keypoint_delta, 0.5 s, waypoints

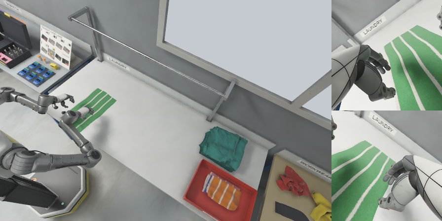R -522 1366 772, 1 99 13, 51 -12 85, 42, tips 14 22 134, 25 80 135, 7 80 135, -12 80 131. L -689 1365 872, 11 99 7, -51 12 -85, 45, tips 14 -20 134, 25 -81 135, 7 -82 135, -11 -82 131. Base. Camera 1461, 9 84 53, 99 -11 0

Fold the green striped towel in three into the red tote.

R511502527495501479513500508t499491500i500509500m500508500r500509500 L518503524486500488501499511t499507500i500493500m500493500r500492500 B500500500
